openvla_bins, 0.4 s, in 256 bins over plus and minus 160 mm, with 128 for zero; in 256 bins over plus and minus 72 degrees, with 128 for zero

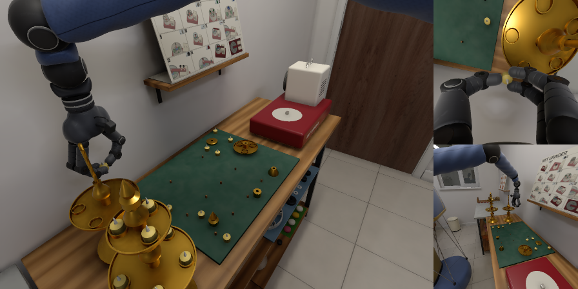R -299 62 628, 4 82 57, -46 52 -72, 9, tips 0 -17 158, 15 14 160, -15 13 160. Base. Camera 1373, -5 -82 -57

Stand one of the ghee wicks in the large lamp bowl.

124 146 108 128 128 128 0 128 128 128 128 128 128 128 128 128 128 128 128
